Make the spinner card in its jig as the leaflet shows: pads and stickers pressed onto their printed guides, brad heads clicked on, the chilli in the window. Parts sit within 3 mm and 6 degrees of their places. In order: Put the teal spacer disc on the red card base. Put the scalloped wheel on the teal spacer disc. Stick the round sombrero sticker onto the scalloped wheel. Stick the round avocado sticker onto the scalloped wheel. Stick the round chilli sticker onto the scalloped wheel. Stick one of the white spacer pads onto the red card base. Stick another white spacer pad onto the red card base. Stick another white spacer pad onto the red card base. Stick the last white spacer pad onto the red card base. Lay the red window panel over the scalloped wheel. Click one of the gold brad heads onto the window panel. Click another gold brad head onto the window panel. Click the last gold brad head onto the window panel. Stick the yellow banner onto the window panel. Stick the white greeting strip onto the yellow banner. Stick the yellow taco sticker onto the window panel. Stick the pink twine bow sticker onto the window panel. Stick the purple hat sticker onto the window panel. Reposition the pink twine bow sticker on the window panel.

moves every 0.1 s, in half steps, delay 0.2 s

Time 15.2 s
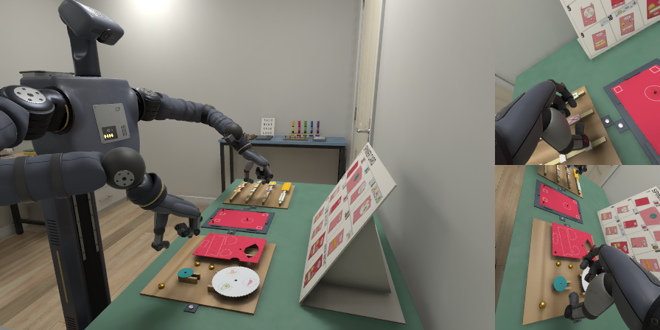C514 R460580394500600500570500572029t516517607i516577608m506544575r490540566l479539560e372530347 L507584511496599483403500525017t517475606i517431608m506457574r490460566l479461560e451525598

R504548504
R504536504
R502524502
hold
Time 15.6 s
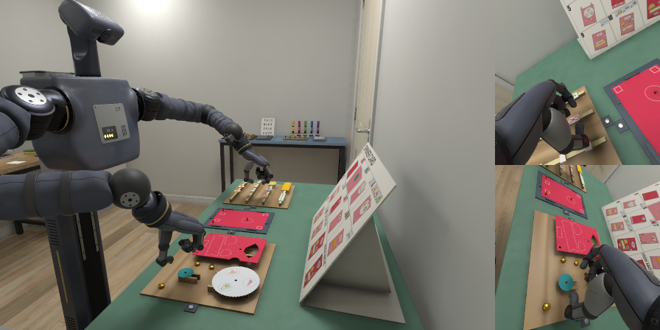C514 R462590395500600500570500572029t516517607i516577608m506544575r490540566l479539560e373534349 L507584511496599483403500525017t517475606i517431608m506457574r490460566l479461560e451525598

R500502500
hold
hold
R500506502
R502514502
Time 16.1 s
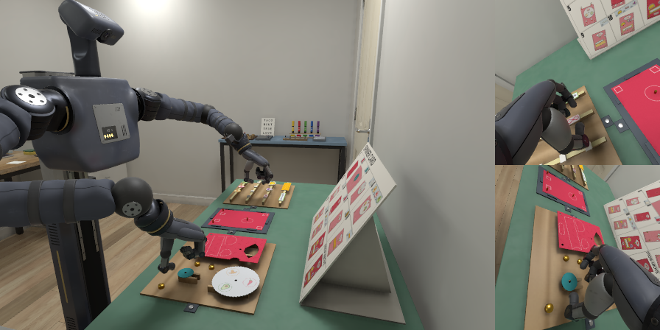C514 R462593395500600500570500572029t516517607i516577608m506544575r490540566l479539560e373536349 L507584511496599483403500525017t517475606i517431608m506457574r490460566l479461560e451525598

R502518502
R502518504
R502518504
R502516502
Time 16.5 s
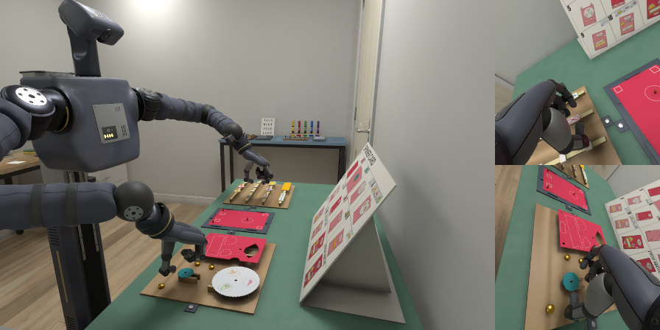C514 R462595396500600500570500572029t516517607i516577608m506544575r490540566l479539560e374537350 L507584511496599483403500525017t517475606i517431608m506457574r490460566l479461560e451525598

R500514500
R500512500
R500508500
R500506502
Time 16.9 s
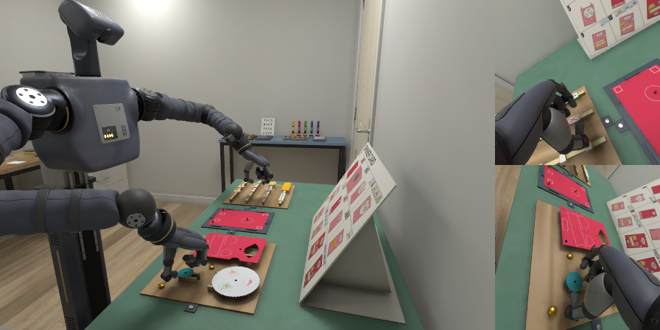C514 R463599396500600500570500572029t516517607i516577608m506544575r490540566l479539560e374538350 L507584511496599483403500525017t517475606i517431608m506457574r490460566l479461560e451525598

hold
hold
Rt501505499i500496500
Rt502512499i501488500
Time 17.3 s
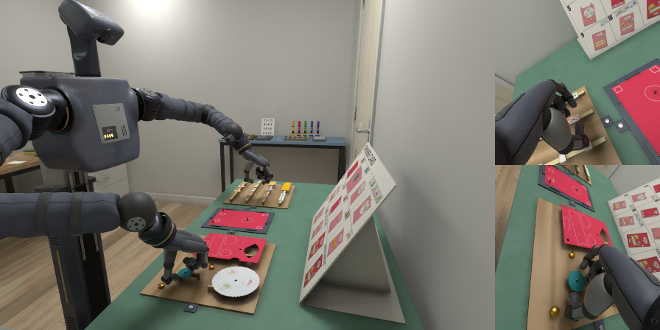C514 R463600396500600500570500572029t516517607i516577608m506544575r490540566l479539560e375539350 L507584511496599483403500525017t517475606i517431608m506457574r490460566l479461560e451525598

Rt501509500i500493500
Rt500502499i500499499m500500499r500500499l500500499
Rt500505498i501498498m500500497r500500497l501500498
Rt500509496i501493496l501500497
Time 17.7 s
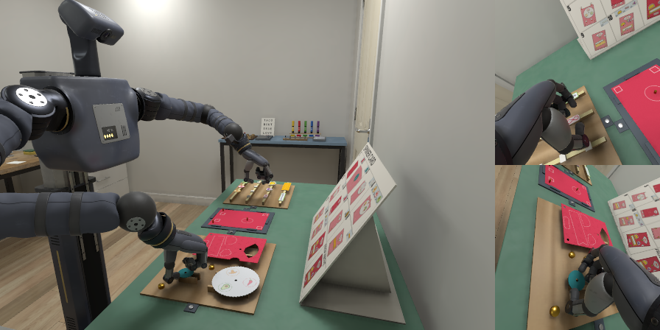C514 R462600396500600500570500572019t517523607i517570608m506544575r490540566l479539560e374539350 L507584511496599483403500525017t517475606i517431608m506457574r490460566l479461560e451525598

Ri501493497m500500497r500500497
Rt501512496i501491497m500500497r500500497l501500497
Rt501512497i501492498m500500497r500500497
Rm500500497r500500497l501501498
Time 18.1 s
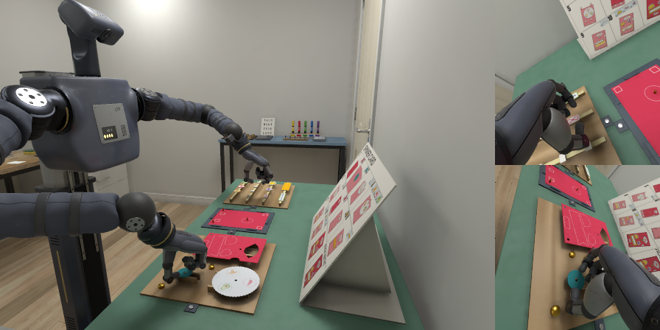C514 R462600396500600500570500572018t517524606i517569606m507544571r490540563l479539557e374539350 L507584511496599483403500525017t517475606i517431608m506457574r490460566l479461560e451525598

Rt501512496m500500497r500500497l500500498
R502500502m500500497l500500498
Rm500500497r500501498l500500498
R502498502
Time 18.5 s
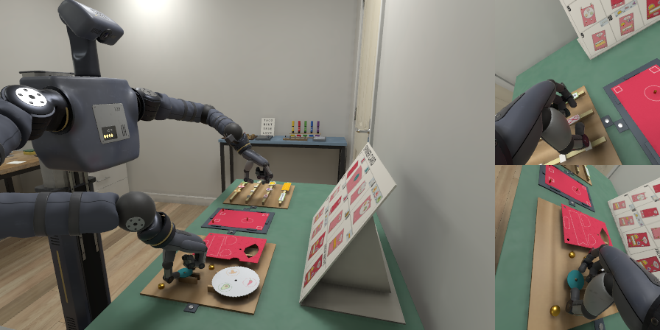C514 R462600396500600500570500572018t517524607i517569607m507544567r490540559l479539554e374539350 L507584511496599483403500525017t517475606i517431608m506457574r490460566l479461560e451525598

R502496502m500500497r500501498l500501499
R502492502
R502484502
R502476504t502511496i502490496m500501499r499501499l500501499
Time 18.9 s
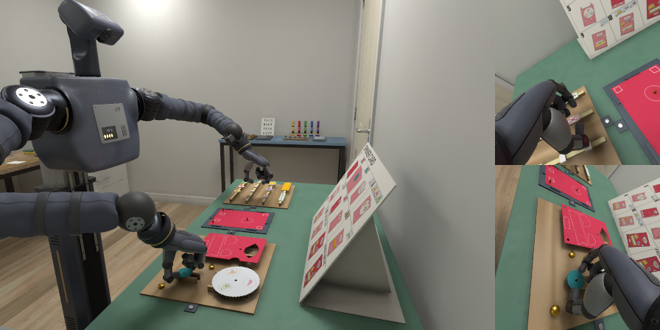C514 R462600396500600500570500572017t517524607i517569607m507544565r490541558l479540552e374539350 L507584511496599483403500525017t517475606i517431608m506457574r490460566l479461560e451525598

R510466521500508500500
R520460542500518500500
R533472575500528500500t501511496r500502499l500501500
R543488599500538500500
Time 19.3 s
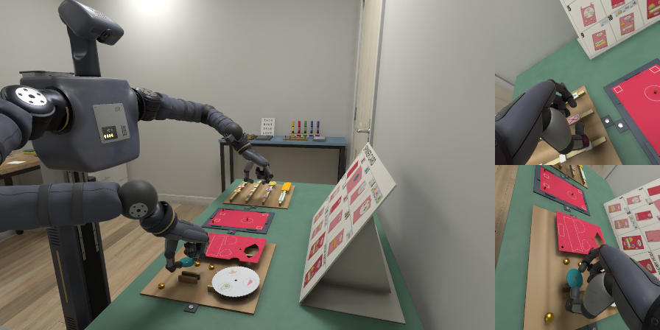C514 R463595398500600500571500570016t517526606i517569607m507545563r490542556l478541551e375538350 L507584511496599483403500525017t517475606i517431608m506457574r490460566l479461560e451525598

R550496614500544500500
R553498618500548500500
R555500620500548500500
R553500622500548500500
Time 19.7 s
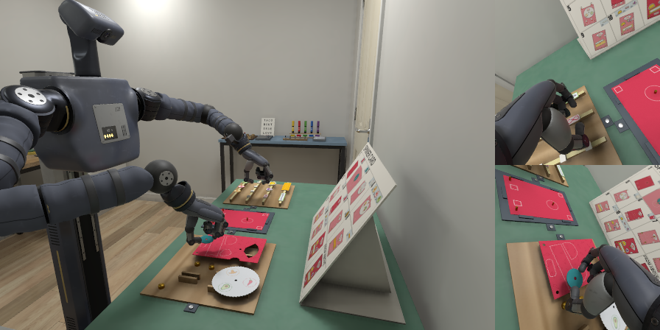C514 R473591420500600500589500546016t518526606i517569607m507545562r490543556l478542551e388545356 L507584511496599483403500525017t517475606i517431608m506457574r490460566l479461560e451525598

R553500622500548500500
R553500620500548498500e595536622
R552504614498548498500e586522627
R548508606498544498500e572514628
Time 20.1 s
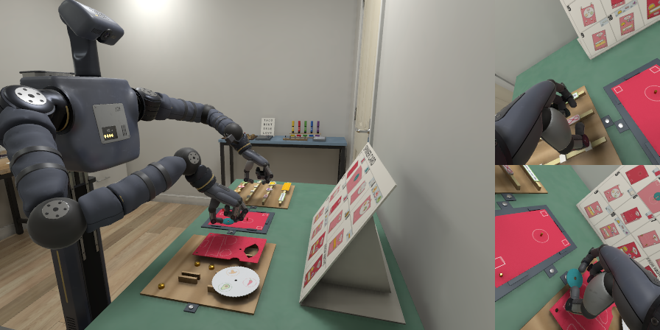C514 R484591443499600500599501517016t518526606i517569607m507545562r490543556l478542551e410557377 L507584511496599484403500525017t517475606i517431608m506457574r490460566l479461560e451525598

R538516589500536500500
R530524570500528500500
R520526544500518498500
R510520525500510498500
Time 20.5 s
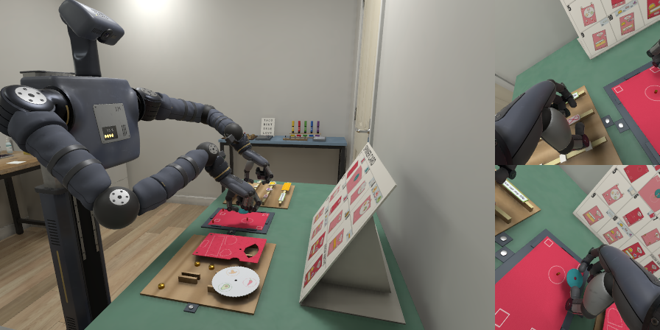C514 R494593465500600500599500485016t518526606i517569607m507545562r490543556l478542551e425561403 L507584511496599483403500525017t517475606i517431608m506457574r490460566l479461560e451525598

R503510510
R500504502
R500500500
hold
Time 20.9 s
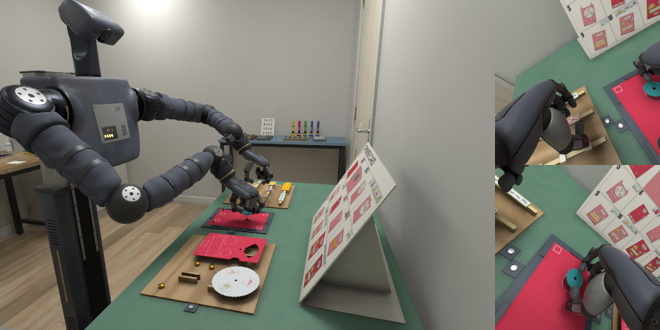C514 R497597472500600500597500476016t518526606i517569607m507545562r490543556l478542551e427562412 L507584511496599483403500525017t517475606i517431608m506457574r490460566l479461560e451525598

R500500500
R498504496
R497510490
R497510490t500511497i502489495
R499508494
R500508498
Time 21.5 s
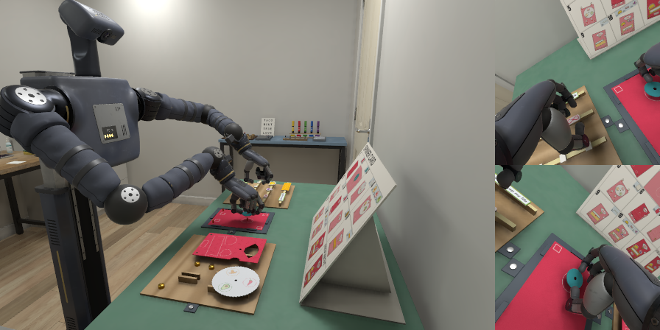C514 R497598471500600500597500476016t518526606i517569607m507545562r490543556l478542551e426563411 L507584511496599483403500525017t517475606i517431608m506457574r490460566l479461560e451525598

R500510500
R500510500
R500510500
R500512500
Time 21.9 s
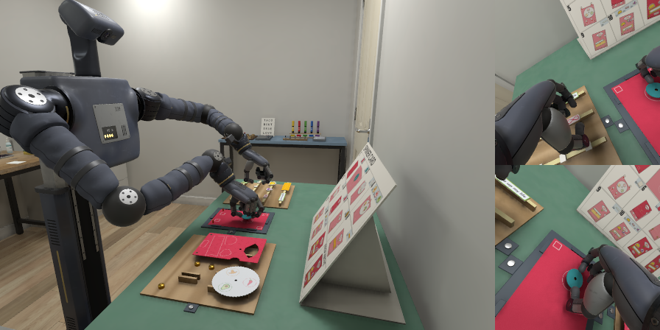C514 R496600470500600500597500476016t517526607i518569607m507545562r490543556l478542551e426564411 L507584511496599483403500525017t517475606i517431608m506457574r490460566l479461560e451525598

R500512500
R500510500
R498506500
R498504500
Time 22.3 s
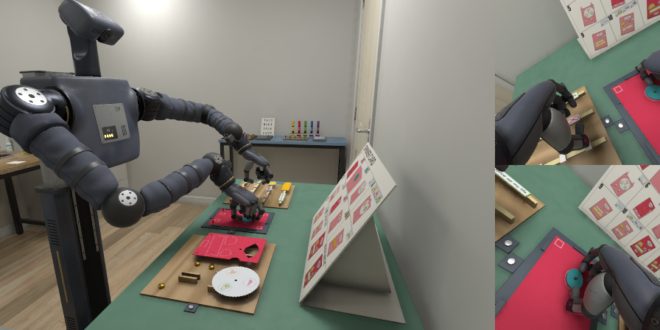C514 R496603470500600500597500476016t517526607i518569607m507545562r490543556l478542551e425564411 L507584511496599483403500525017t517475606i517431608m506457574r490460566l479461560e451525598

hold
hold
R500502500t501505498i501494498
R500500500t501500500i500499500
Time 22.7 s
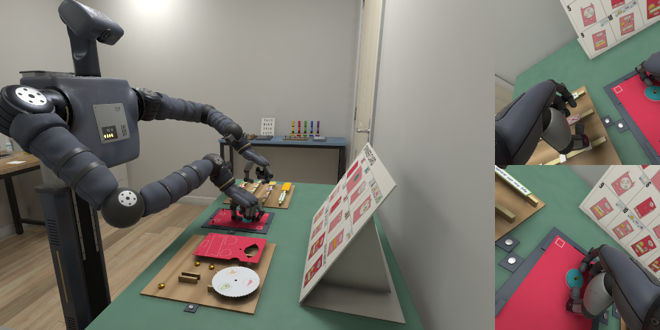C514 R496603471500600500597500476016t517526607i518569607m507545562r490543556l478542551e425565411 L507584511496599483403500525017t517475606i517431608m506457574r490460566l479461560e451525598

Rt500498500i500502500
Rt500497500i500503500
Rt499495501i499505500
Rt499495501i499504500
Rt499496500i499504500
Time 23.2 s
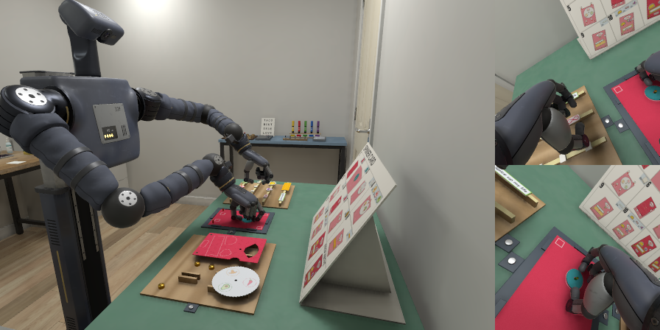C514 R497603471500600500597500476018t517524607i518570607m507545562r490543556l478542551e425565411 L507584511496599483403500525017t517475606i517431608m506457574r490460566l479461560e451525598

R498490498i500501500 L499500492
R498478498t501502499i500498500m500498508r500497507l501498507 L498500480498500500500
R499458492t501504499i500495500m500498512r500497511l501497509e511484489 L496502460
R498440480502502500500t501503499i500498500e512478479 L497504444498502500500
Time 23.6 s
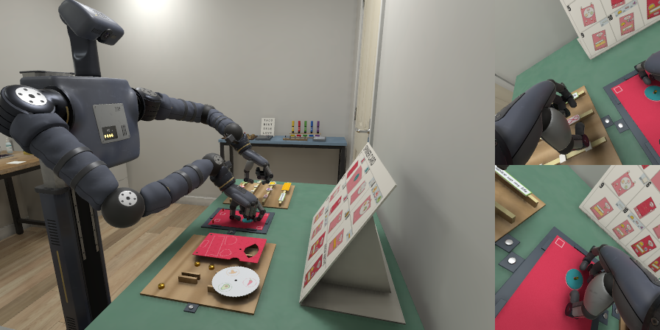C514 R496603471500600500597500476025t516520607i517575607m507545562r490543556l478542551e425564411 L507584510496599483403500525017t517475606i517431608m506457574r490460566l479461560e451525597

R495444446506504497500t500503499i500498499m500501504r500500504l500499503e496486450 L495504420496506500500
R490462407510506497500t500499500i500499500m500501501r500500501e471498420 L491504400496506500500
R487480379512508497500t500499500i500498500e449504400 L490506386494506501500
R484492367514508495500t500504500i501494499m500500498r500500498l501501498e434502395 L489506378494506501500
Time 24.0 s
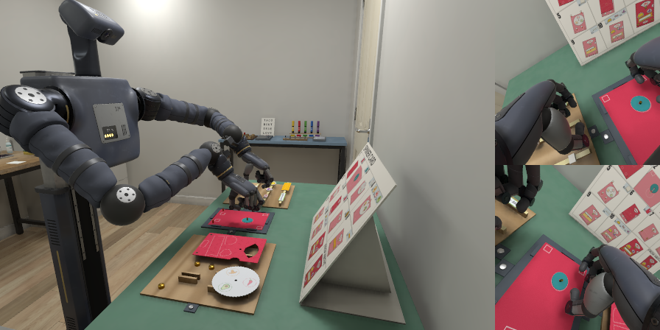C514 R496592466501600502597499475019t517523606i517571607m507543574r490540566l479539560e426561405 L506585499495598481404501527017t517475606i517431608m506457574r490460566l479461560e457529590

R484500367514506495500t500500501i500499500m500500501r500500501l501500500e423500399 L489506377494506501500
R484502367512506495500t500504499i500496499m500500499r500500499l500500499e417494405 L489506378494506499500
R484502367511508493500t500499500i499503501m500500502r500500501l500500501e416486413 L489506378494506499500
R482500367513508493500e414480419 L489506378494506501500
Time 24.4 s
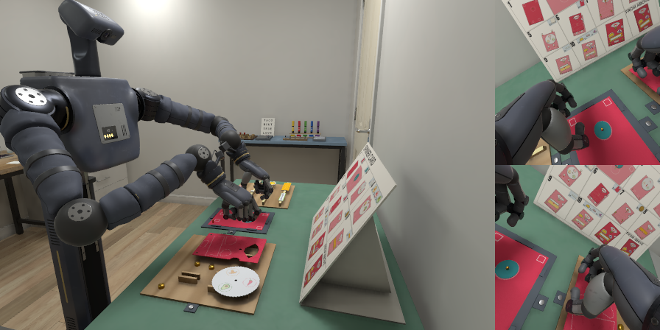C514 R493590439505599511595499469015t517525606i517567607m507544573r490540565l479539559e412562384 L504586473494597477405501531017t517475606i517431608m506457574r490460566l479461560e468537572

R482500367513508493500e413474428 L489506377494506501500
R484502367511508493500i500501500 L489506378494506501500
R484502369511508493500 L489506378494506499500e506510393
R485504377512506495500 L491506378492506499500e500506394
